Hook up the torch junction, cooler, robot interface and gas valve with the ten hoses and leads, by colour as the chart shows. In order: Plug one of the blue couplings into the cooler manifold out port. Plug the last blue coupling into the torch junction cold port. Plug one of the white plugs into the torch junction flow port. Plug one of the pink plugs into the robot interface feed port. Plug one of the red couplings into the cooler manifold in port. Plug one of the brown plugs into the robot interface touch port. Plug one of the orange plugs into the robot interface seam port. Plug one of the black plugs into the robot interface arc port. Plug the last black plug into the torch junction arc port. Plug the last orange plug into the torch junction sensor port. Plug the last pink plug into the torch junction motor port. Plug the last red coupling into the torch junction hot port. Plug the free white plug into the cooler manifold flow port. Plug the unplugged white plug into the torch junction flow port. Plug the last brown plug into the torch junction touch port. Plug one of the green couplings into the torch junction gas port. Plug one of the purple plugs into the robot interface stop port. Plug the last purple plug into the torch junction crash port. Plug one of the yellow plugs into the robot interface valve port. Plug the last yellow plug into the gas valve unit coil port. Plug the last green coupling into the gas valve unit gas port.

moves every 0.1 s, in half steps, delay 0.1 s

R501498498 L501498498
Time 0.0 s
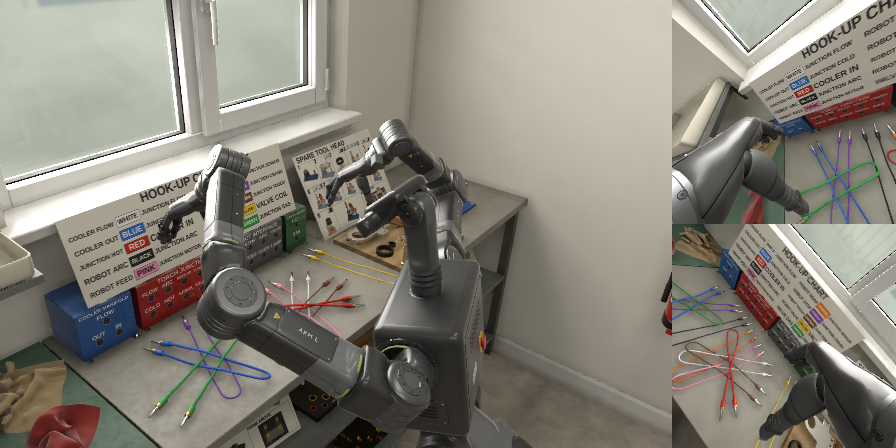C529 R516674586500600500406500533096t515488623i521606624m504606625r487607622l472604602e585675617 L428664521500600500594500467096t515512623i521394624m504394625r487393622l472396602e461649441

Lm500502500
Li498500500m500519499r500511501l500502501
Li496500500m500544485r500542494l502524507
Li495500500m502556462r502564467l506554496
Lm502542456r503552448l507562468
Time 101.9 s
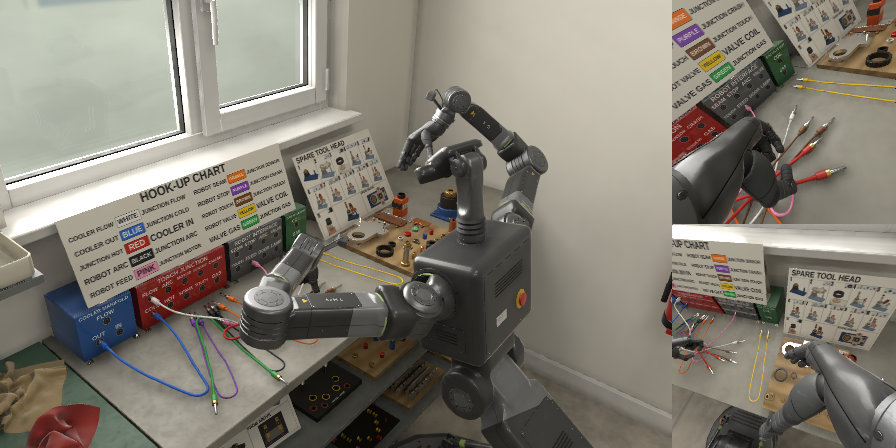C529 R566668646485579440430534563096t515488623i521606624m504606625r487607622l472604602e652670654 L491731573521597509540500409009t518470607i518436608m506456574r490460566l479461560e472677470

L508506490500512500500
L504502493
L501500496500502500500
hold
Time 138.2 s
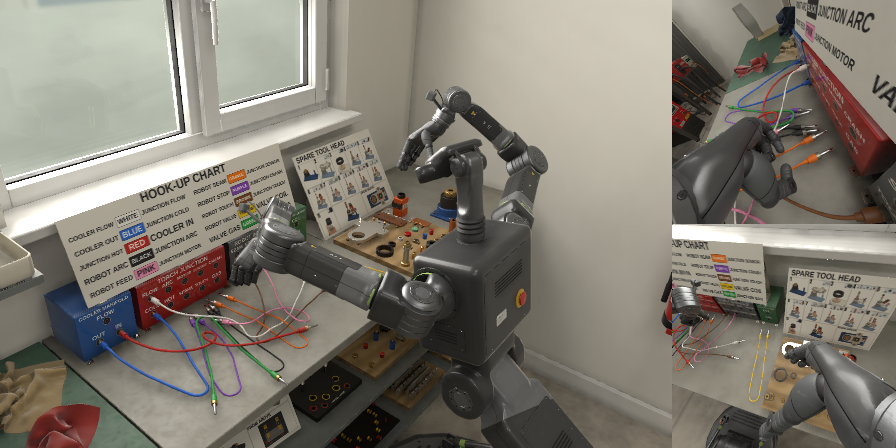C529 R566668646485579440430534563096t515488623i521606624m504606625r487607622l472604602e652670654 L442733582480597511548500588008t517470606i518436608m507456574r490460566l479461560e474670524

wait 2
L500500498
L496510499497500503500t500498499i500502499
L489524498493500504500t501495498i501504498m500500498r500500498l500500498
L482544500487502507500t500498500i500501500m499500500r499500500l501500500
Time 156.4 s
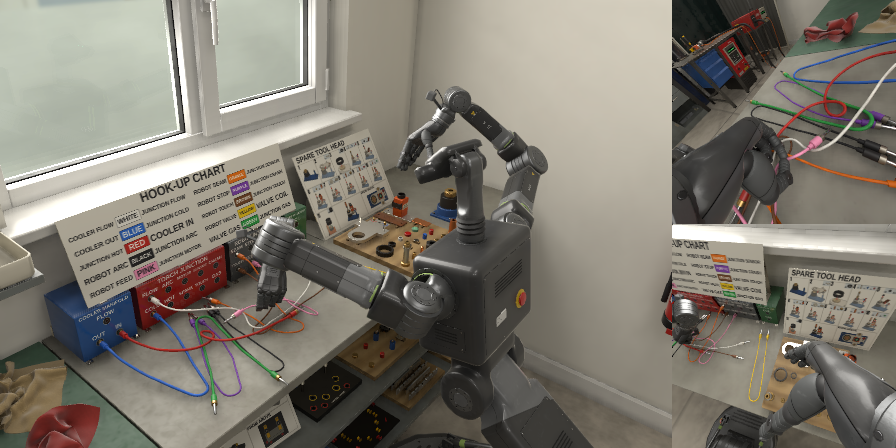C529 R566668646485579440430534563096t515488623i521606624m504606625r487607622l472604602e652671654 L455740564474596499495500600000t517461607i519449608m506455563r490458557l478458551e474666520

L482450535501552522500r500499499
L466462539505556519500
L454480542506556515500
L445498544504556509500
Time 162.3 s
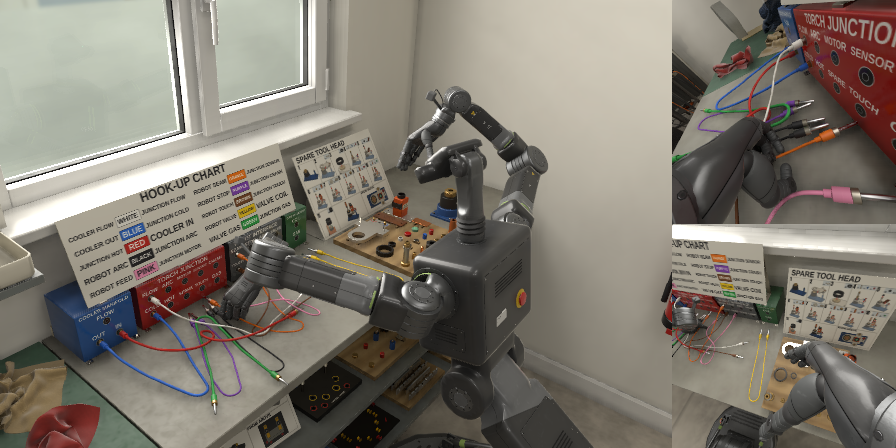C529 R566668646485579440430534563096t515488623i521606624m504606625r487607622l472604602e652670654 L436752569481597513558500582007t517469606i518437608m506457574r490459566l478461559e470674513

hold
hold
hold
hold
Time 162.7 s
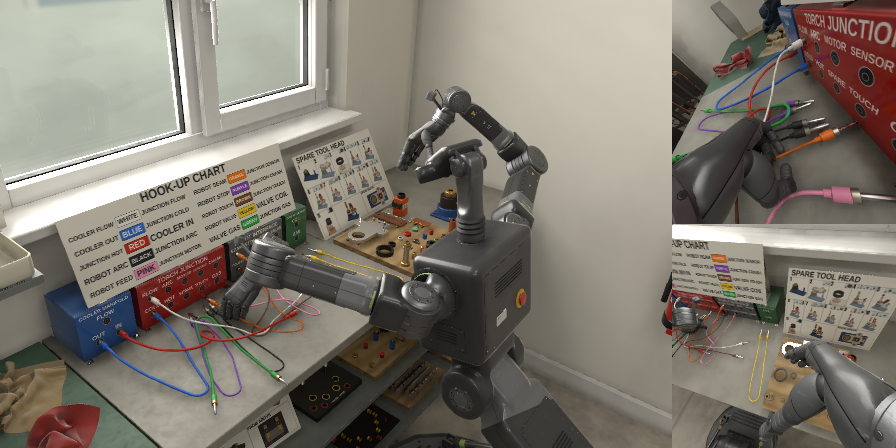C529 R566668646485579440430534563096t515488623i521606624m504606625r487607622l472604602e652670654 L436752569481597513558500582007t517469606i518437608m506457574r490459566l478461559e470674513

hold
hold
hold
hold
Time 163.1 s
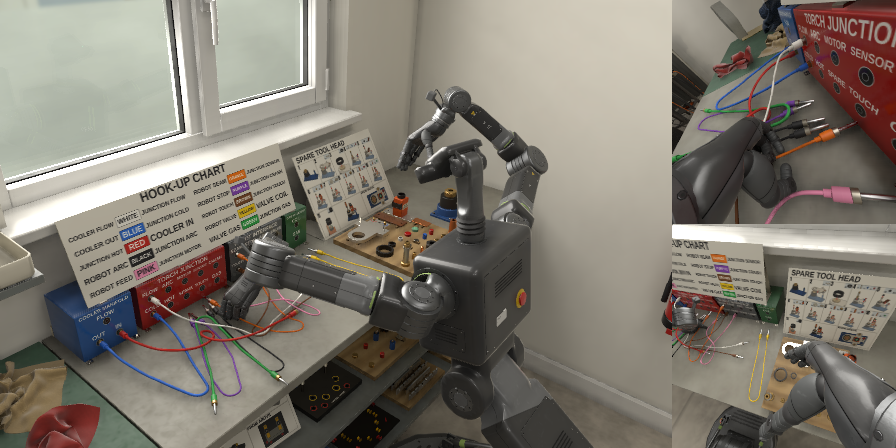C529 R566668646485579440430534563096t515488623i521606624m504606625r487607622l472604602e652670654 L436752569481597513558500582007t517469606i518437608m506457574r490459566l478461559e470674513

hold
hold
hold
hold
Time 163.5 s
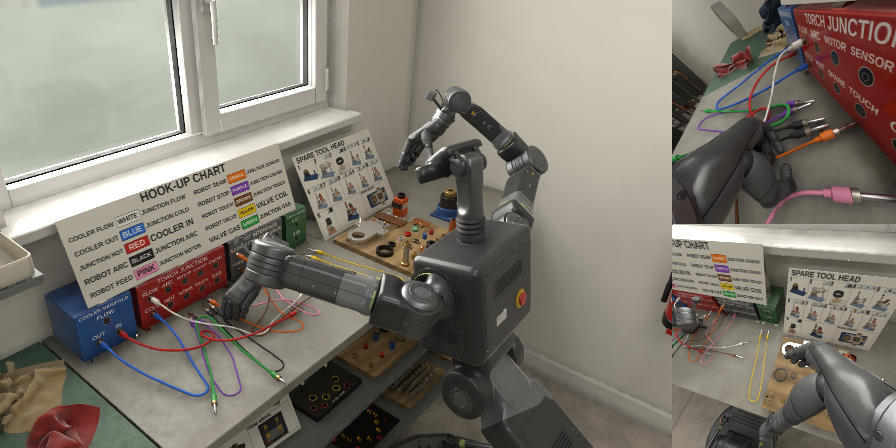C529 R566668646485579440430534563096t515488623i521606624m504606625r487607622l472604602e652670654 L436752569481597513558500582007t517469606i518437608m506457574r490459566l478461559e470674513

hold
hold
hold
hold
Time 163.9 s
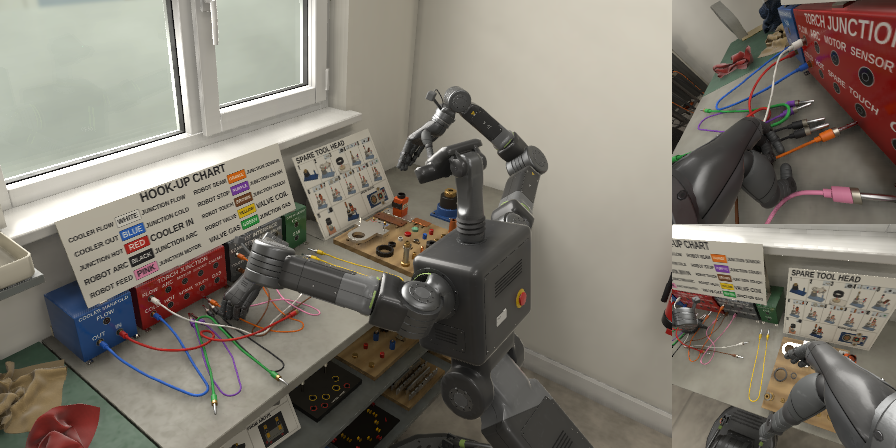C529 R566668646485579440430534563096t515488623i521606624m504606625r487607622l472604602e652670654 L436752569481597513558500582007t517469606i518437608m506457574r490459566l478461559e470674513

hold
hold
hold
hold
hold
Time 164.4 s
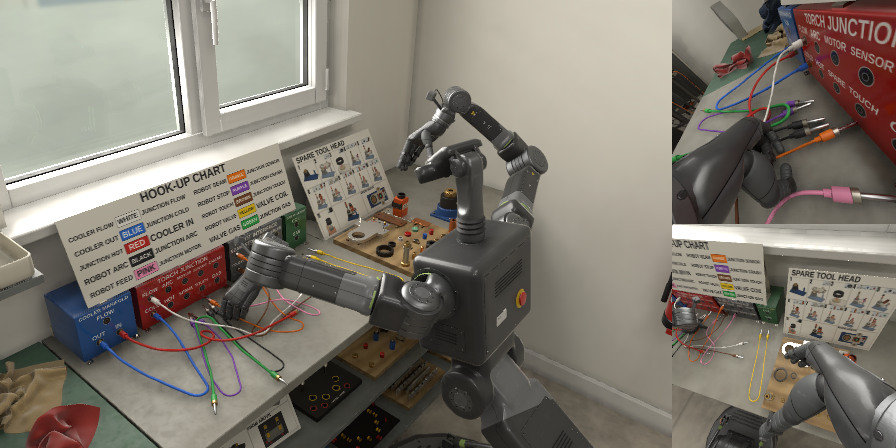C529 R566668646485579440430534563096t515488623i521606624m504606625r487607622l472604602e652670654 L436752569481597513558500582007t517469606i518437608m506457574r490459566l478461559e470674513

hold
hold
Lt500496500i501504500
Lt500495500i501505500
Li501505500
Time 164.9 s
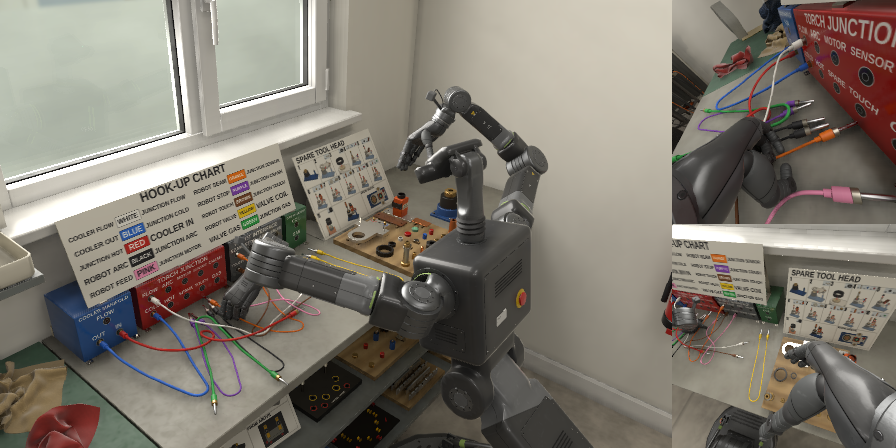C529 R566668646485579440430534563096t515488623i521606624m504606625r487607622l472604602e652670654 L436752569481597513558500582006t518469606i518438608m506457574r490459566l478461559e470674513

Li500505500
Li500505500
Lt500499500i500505500
Lt500498500i501505499
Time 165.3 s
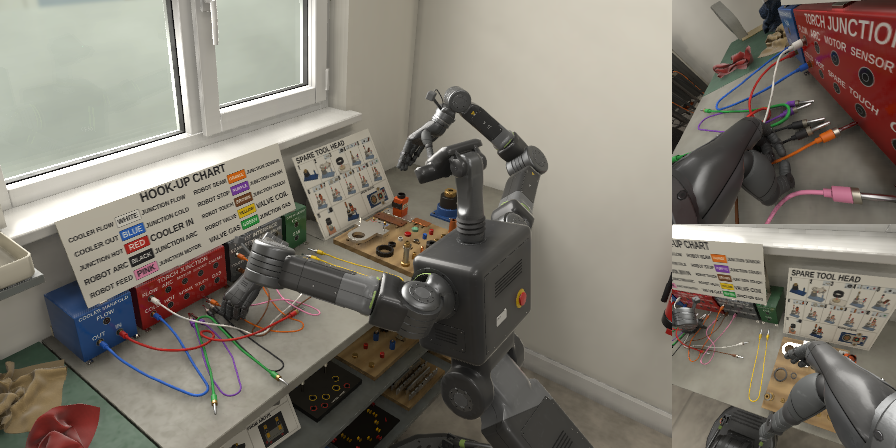C529 R566668646485579440430534563096t515488623i521606624m504606625r487607622l472604602e652670654 L436752569481597513558500582000t518464606i519443608m506457574r490459566l478461559e470674513

Lt500497500i501505499
Lt500497500i501505499
Lt500496500i501505499
Lt500495500
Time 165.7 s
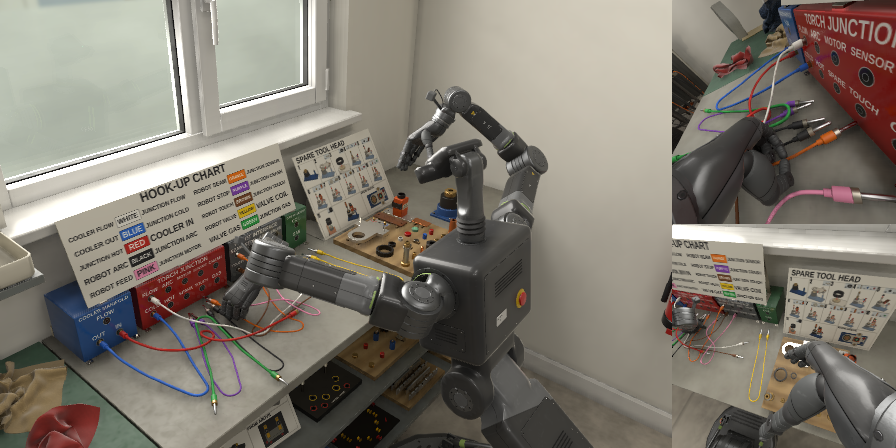C529 R566668646485579440430534563096t515488623i521606624m504606625r487607622l472604602e652670654 L436752569481597513558500582000t518462607i519448608m506457574r490459566l478461559e470674513

Lt500498499i500503498
Lt501487492i502513491m500500498r500500498l501500499
L500500498t503478484i504521482m500500497r500500497l501500497
L501498498t504473479i506525477m500500497
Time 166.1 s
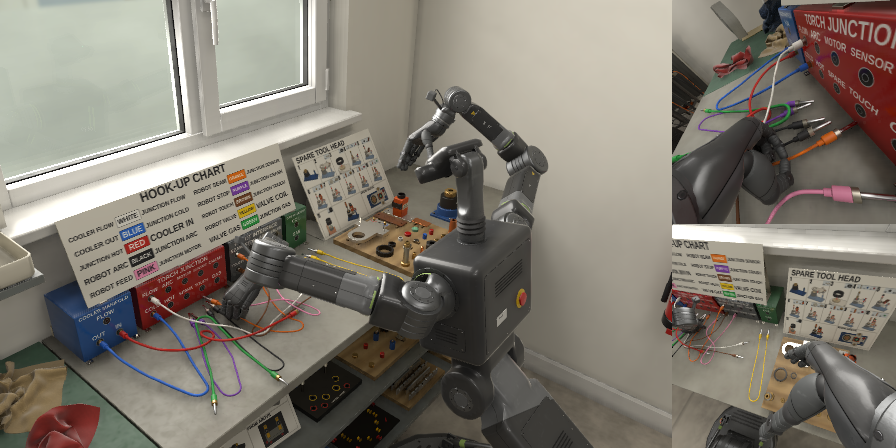C529 R566668646485579440430534563096t515488623i521606624m504606625r487607622l472604602e652670654 L436751569481597513558500582000t518462607i519448609m506457574r490459566l478461559e470674513

L503494497m500500497r500500497
L507488494t504476481i506522480m500500497r500500497l501500498
L513482493t503478483i505521482m500500497l501500498
L520480491500502500500t502482487i504518486m500500497r500500497l500500498
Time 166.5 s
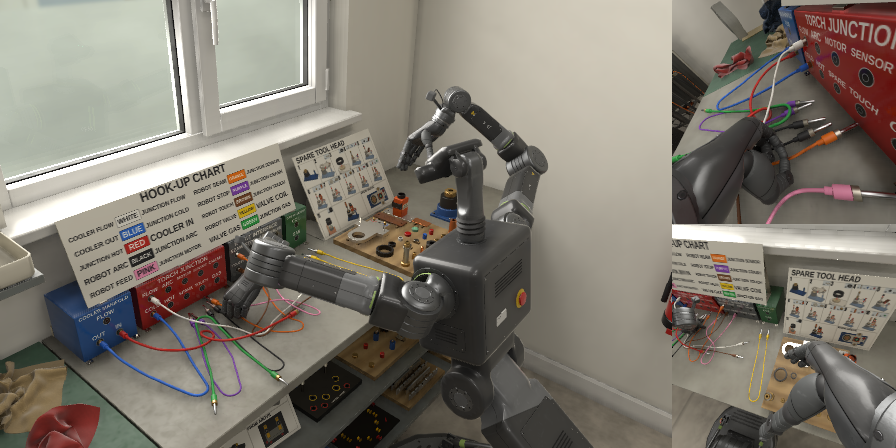C529 R566668646485579440430534563096t515488623i521606624m504606625r487607622l472604602e652670654 L437751569482597513558500582000t518461607i519449609m507456571r490459562l479460557e470674512

L532486488500504500500t502486491i503514490m500500497l500500498
L538492489500506500500m500500497r500499497l500500498
L540496488500508500500m500500497l500499498
L539498491500508500500m500500497r500499497l500499498
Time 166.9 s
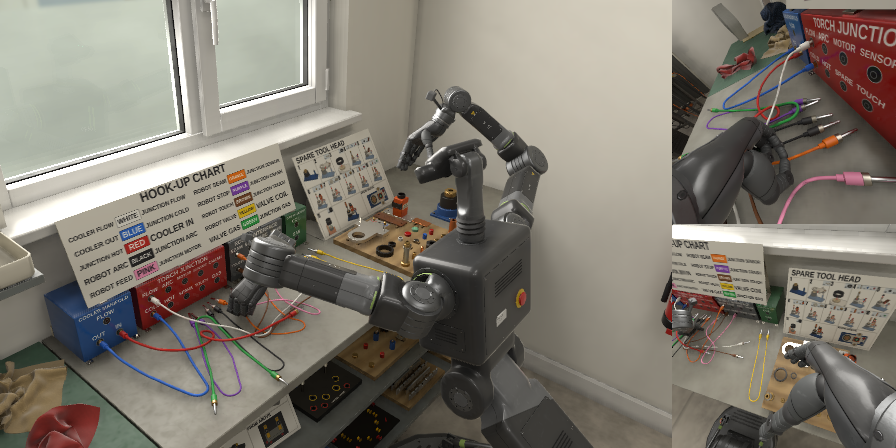C529 R566668646485579440430534563096t515488623i521606624m504606625r487607622l472604602e652670654 L442748567482597513560500580000t518461607i519449609m507456566r490459559l479460554e470671510

L531500491
L521500493500504498500m500499498r499499498l500499499
Ll500499499
Lr499498499
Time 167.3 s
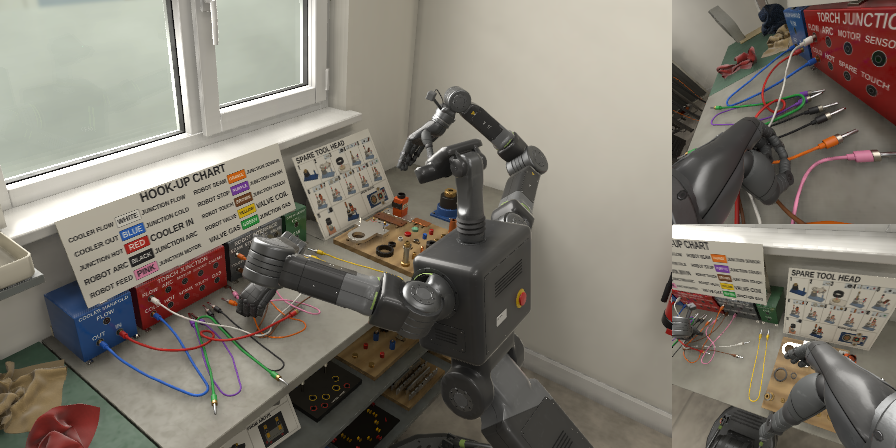C529 R566668646485579440430534563096t515488623i521606624m504606625r487607622l472604602e652670654 L448748566482597514563500578000t518461607i519449609m507456563r490458556l478459551e470671508

hold
Lr500499500
hold
hold
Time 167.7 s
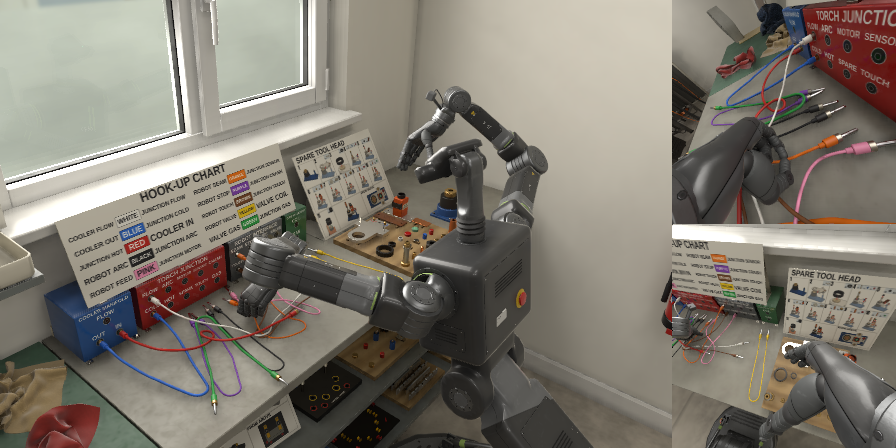C529 R566668646485579440430534563096t515488623i521606624m504606625r487607622l472604602e652670654 L449748566483598514563500577000t518461607i519449609m507455563r489457556l478458551e470670508

Lt501490493i502509492m500500502r500501502l500501501
Lt500500497i500498496m500501507r501504504l501501503
Lt500507500i499489499r500502508l501502507
Lt500509501i499488499m500501505r500501505l501501505
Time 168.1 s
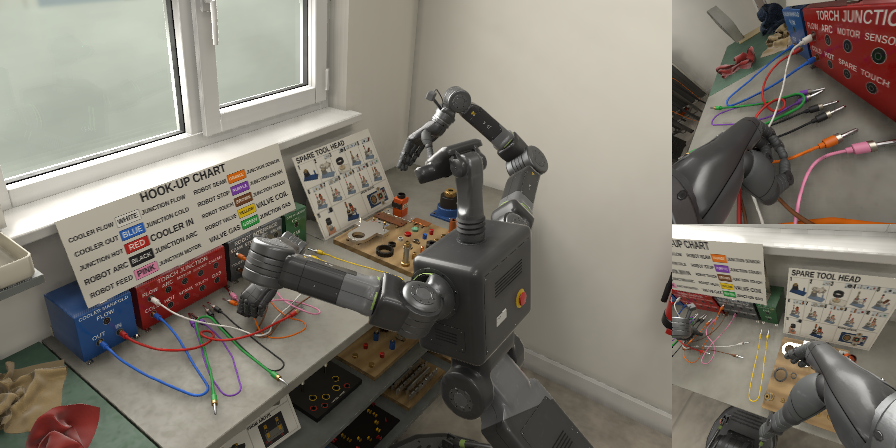C529 R566668646485579440430534563096t515488623i521606624m504606625r487607622l472604602e652670654 L449748566483598514563500577000t518462606i519447608m507456565r490458558l478459552e470670508

Lt500509502i499489501r500500503
Lt500504500i499496500m500500505r500500502l500500502
Lr500500502
Lt500499499i500501500r500500502l500500502
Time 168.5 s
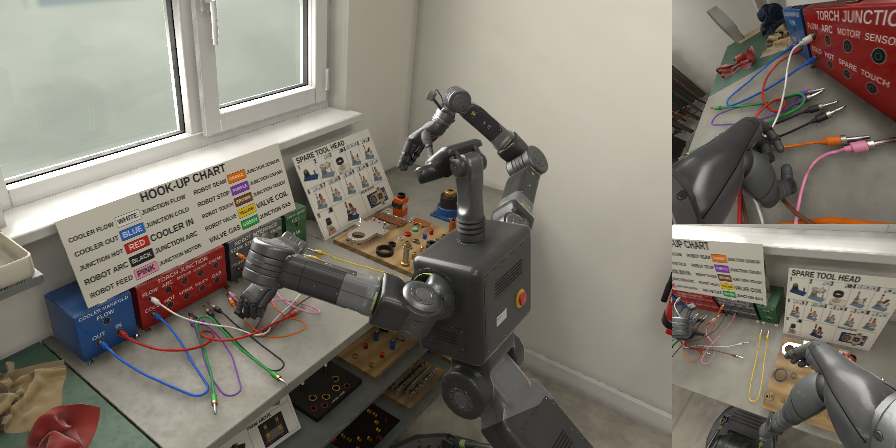C529 R566668646485579440430534563096t515488623i521606624m504606625r487607622l472604602e652670654 L449748566483598514563500577009t518470607i518435607m507457571r490460563l479460557e470670508

Lr500500502
hold
Ll500501501
hold
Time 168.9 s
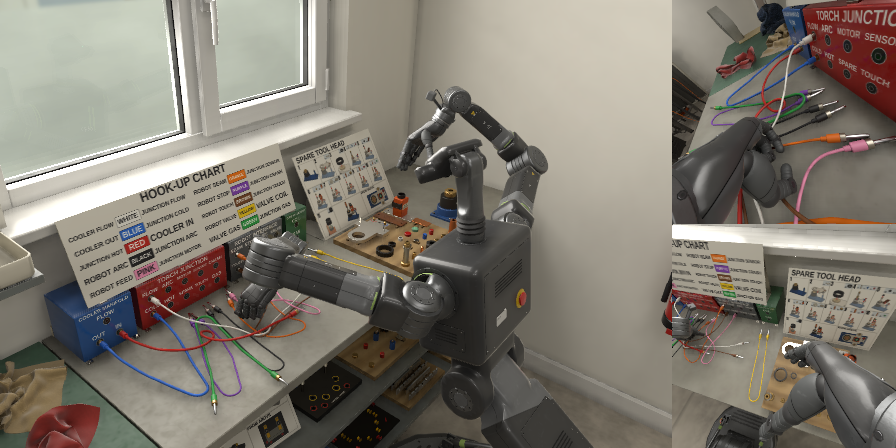C529 R566668646485579440430534563096t515488623i521606624m504606625r487607622l472604602e652670654 L449748566483598514563500577008t518470606i518436607m507456574r490460566l478460559e470670508

L500488498
L496474501502498501500
L484458510502494501500
L470450520500492500500
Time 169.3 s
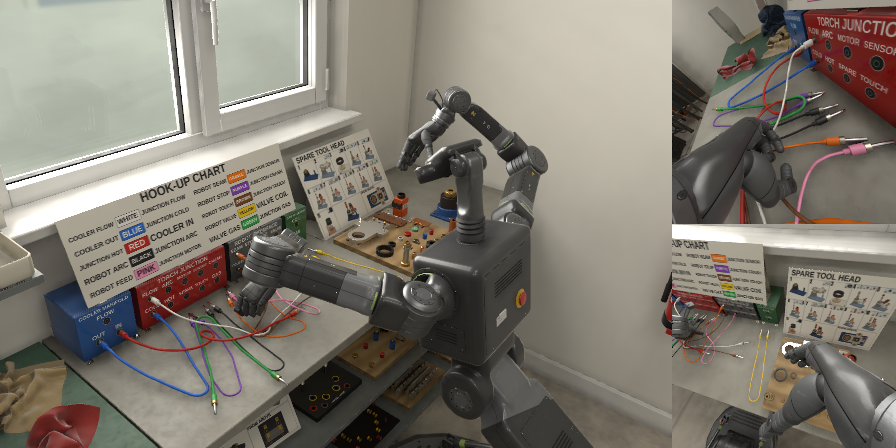C529 R566668646485579440430534563096t515488623i521606624m504606625r487607622l472604602e652670654 L448745566482597514563500578008t518469606i518436607m507456574r490460566l478461560e470670507

L466456522500492500500
L470468520500492500500
L482484511
L491492504
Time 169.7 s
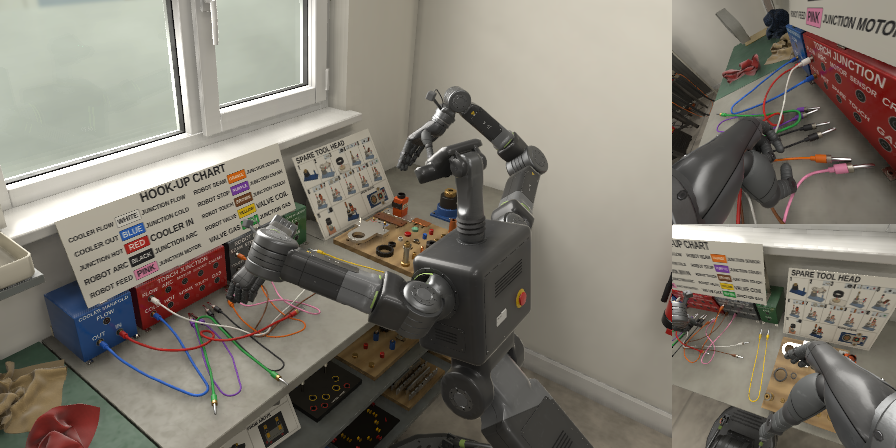C529 R566668646485579440430534563096t515488623i521606624m504606625r487607622l472604602e652670654 L442738571482597513558500581008t518469606i518436607m507456574r490460566l478461560e471667510

hold
L500496498
hold
L500498498
L500498498500498500500
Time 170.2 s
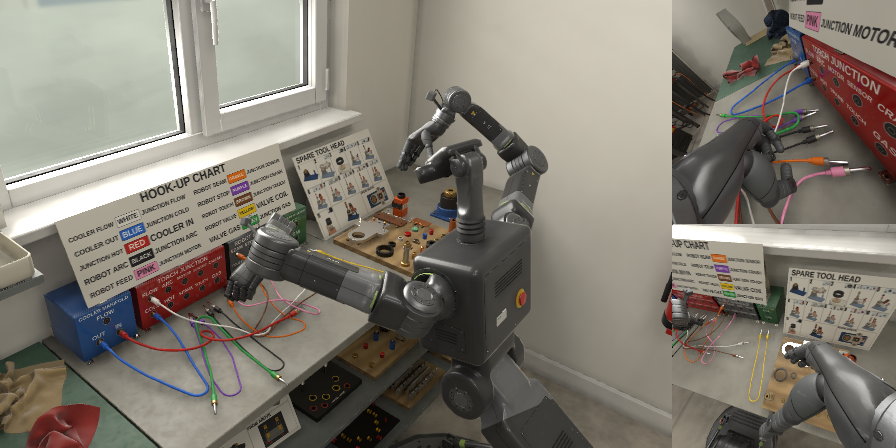C529 R566668646485579440430534563096t515488623i521606624m504606625r487607622l472604602e652670654 L441738571482597513558500581008t518469606i518436607m507456574r490460566l478461560e471667511

hold
hold
L492506492500504500500
L480514484500508500500t500497499i500503499m500500499r500500499l501499499
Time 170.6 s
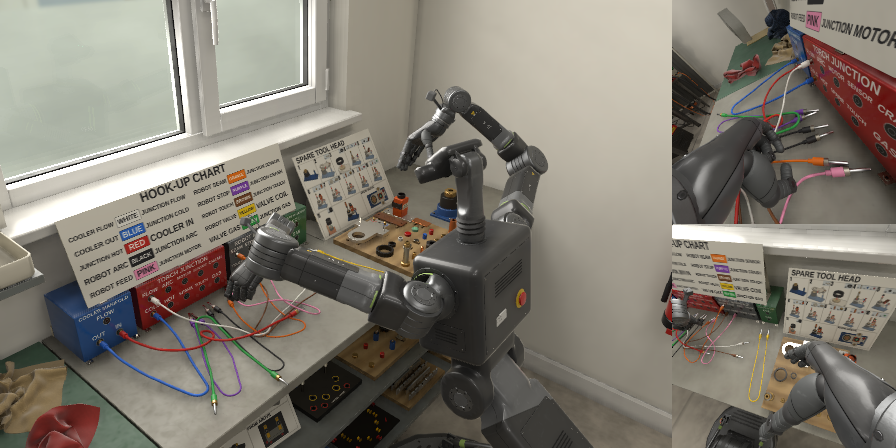C529 R566668646485579440430534563096t515488623i521606624m504606625r487607622l472604602e652670654 L441738571482597513557500582008t518469606i518436607m507456574r490460566l478461560e471667512

L465524473500514500500t500499500i500501500m499500500r500500499l501500500
L455532468500516500500t500495498i500505498m500500498r500500498l501500498e492510467
L462536470500514500500t500500501i500500501m500500501r500500501l500500501
L474536479502510500500t500497499i501504499m500500499r500500499l500500499
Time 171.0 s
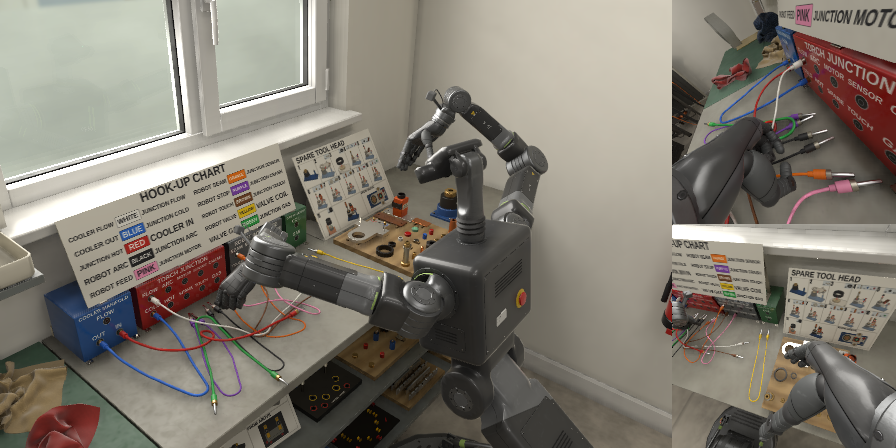C529 R566668646485579440430534563096t515488623i521606624m504606625r487607622l472604602e652670654 L436742567483598514564500577005t518467606i518438607m506457574r490460565l479461559e470669507

L489534490t500502501i500499501m500500501r500500501l500500501
L497532497
L500522498500500502500
L501516498
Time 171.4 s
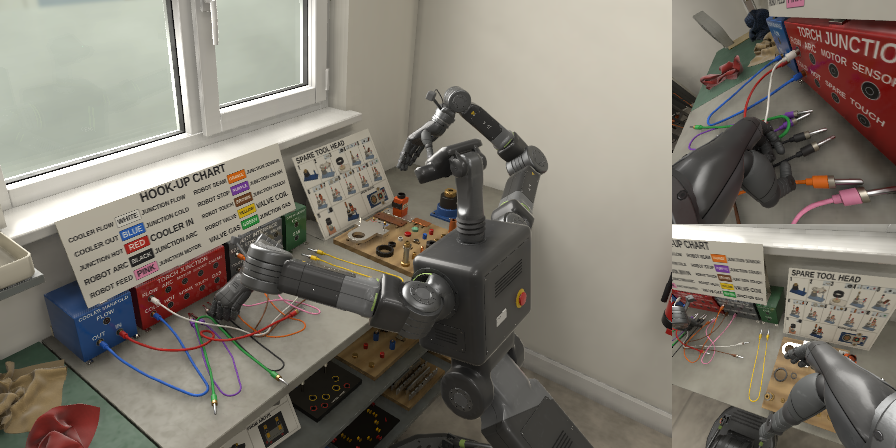C529 R566668646485579440430534563096t515488623i521606624m504606625r487607622l472604602e652670654 L432750565484597515567499574004t518467606i518439607m506457574r490460566l479461560e469672505

hold
L501502498
hold
hold
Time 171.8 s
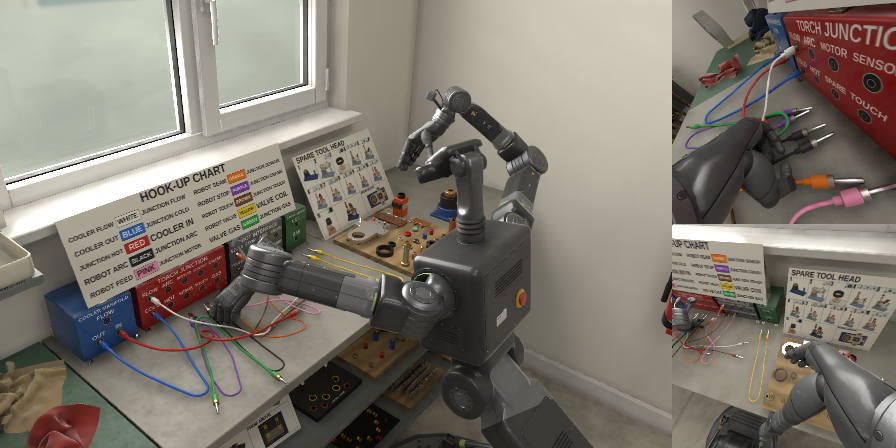C529 R566668646485579440430534563096t515488623i521606624m504606625r487607622l472604602e652670654 L432751565483597515567500574005t518468606i518438607m506457574r490460566l479461560e469673505

Li499499501
hold
hold
hold
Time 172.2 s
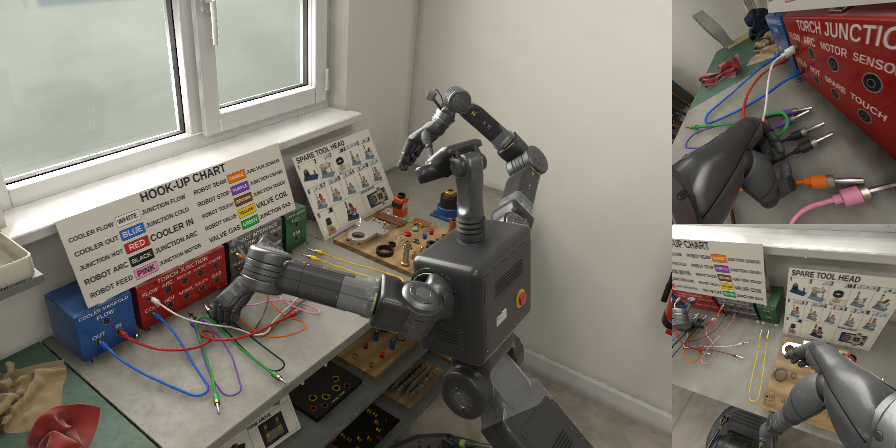C529 R566668646485579440430534563096t515488623i521606624m504606625r487607622l472604602e652670654 L432751565483597515567500574005t518468606i518438608m507457574r490460566l479461560e469673505

hold
Lt500495501i501505500
hold
Lt500496500i501506499
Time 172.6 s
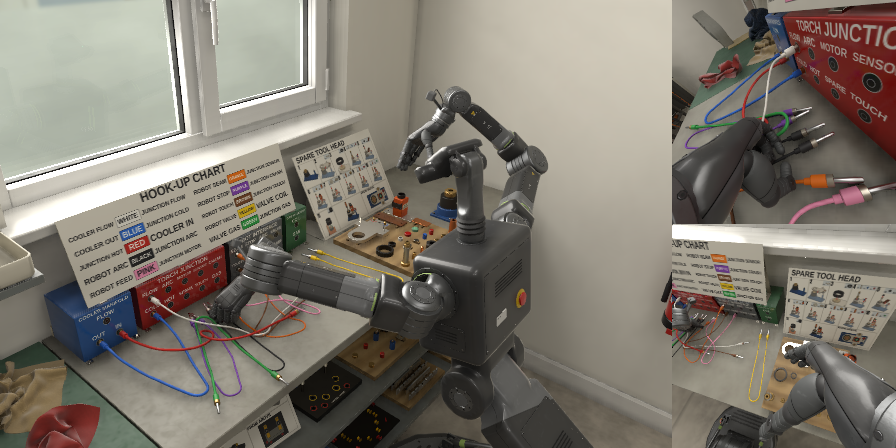C529 R566668646485579440430534563096t515488623i521606624m504606625r487607622l472604602e652670654 L432751565483597515567500574003t518466607i518440609m507457574r490460566l479461560e469673505

Li501506500
Li500505500
Lt499499500i500505500
Lt499498500i500505499
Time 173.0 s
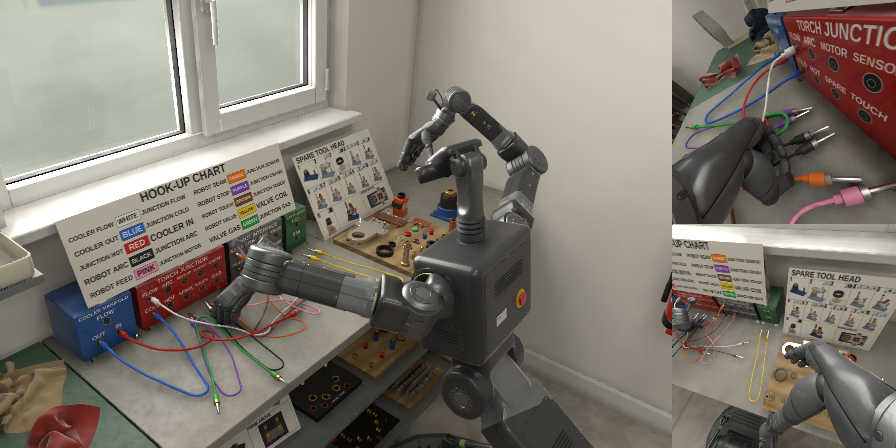C529 R566668646485579440430534563096t515488623i521606624m504606625r487607622l472604602e652670654 L432751565483597515567500574000t518463606i519446609m507457574r490460566l479461560e469673505

Lt500497500i501505498
Lt500495500i501505498
Li501505498
Lt500495497i501505496
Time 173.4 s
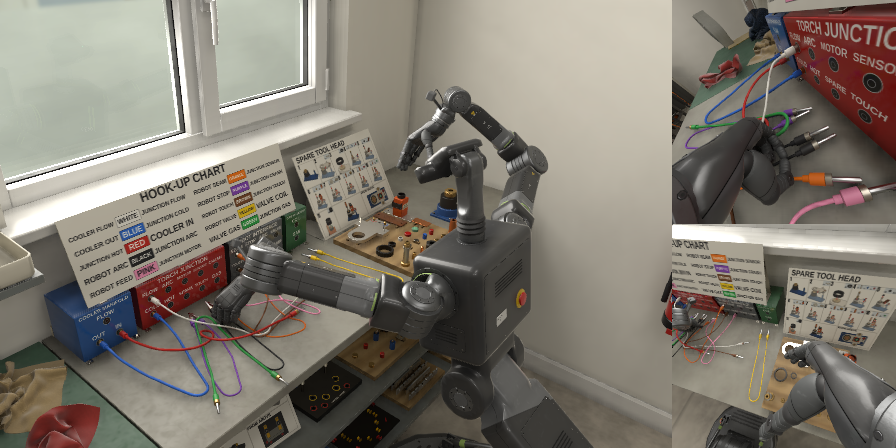C529 R566668646485579440430534563096t515488623i521606624m504606625r487607622l472604602e652670654 L432751565483597515567500574000t518462607i519448609m507457574r490460566l479461560e469673505

Lt502485490i504515489m500500498r500500498l500500498
Lt504476482i506523480m500500497r500500497
Lt504474480i506525478m500500497l501500497
Lm500500497r500500497l501499497
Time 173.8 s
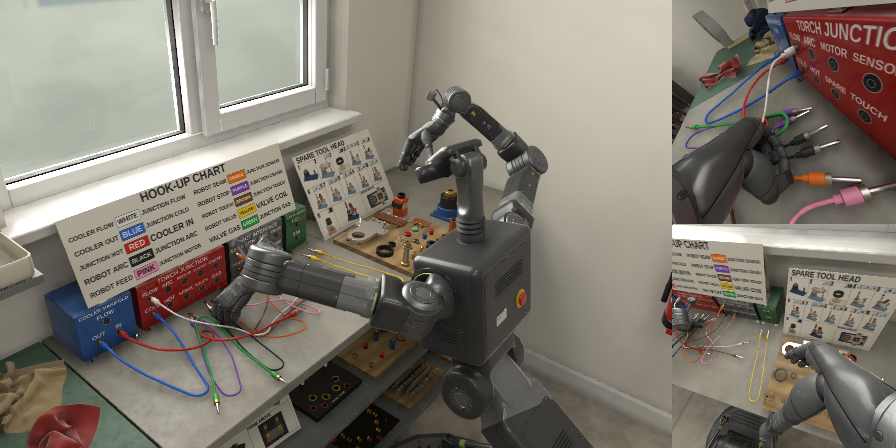C529 R566668646485579440430534563096t515488623i521606624m504606625r487607622l472604602e652670654 L432751565483597515567500574000t518461607i519448608m507457572r490460564l479461558e469673505

Lm500500497r500500497
Lm500500497l500500498
Lm500500497r500500497l500500498
Lt504474479m500500497l500500498
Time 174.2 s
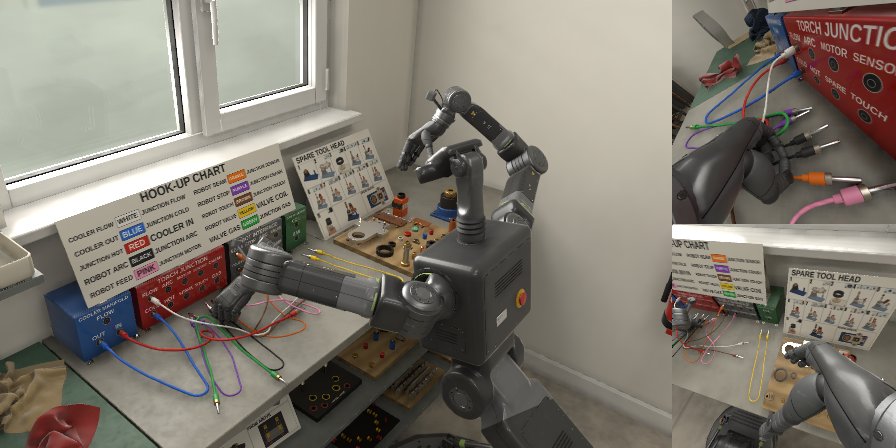C529 R566668646485579440430534563096t515488623i521606624m504606625r487607622l472604602e652670654 L432751565483597515567500574000t518460607i519448609m507456568r490460561l479460555e469673505

Lm500500497r500499497l500499498
L500498498m500500497l500499498
L501494498l500499498
L505490495m500499498r499499498
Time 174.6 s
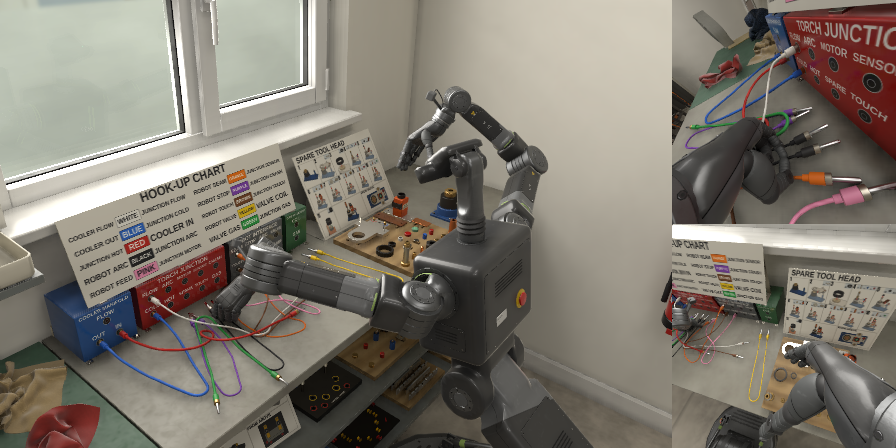C529 R566668646485579440430534563096t515488623i521606624m504606625r487607622l472604602e652670654 L432751565483597515567500574000t518460607i519448609m507456565r490459558l479460553e469673505

L510488489l500499499
L515488484m500499499
L520492479r500498499
L522498478e496508476
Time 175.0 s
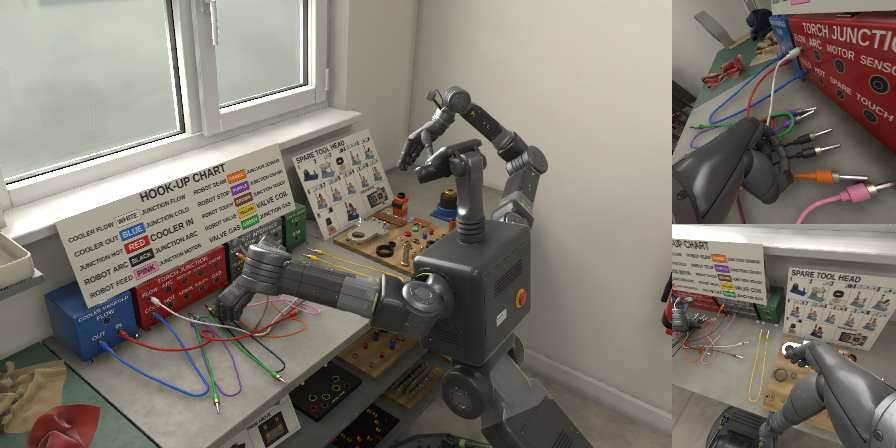C529 R566668646485579440430534563096t515488623i521606624m504606625r487607622l472604602e652670654 L434749563483597515567500574000t518460607i519448609m507455563r490458556l478458551e469672504

L517500484e495516479
L510500489e497512486
Li506525477e498506492
hold
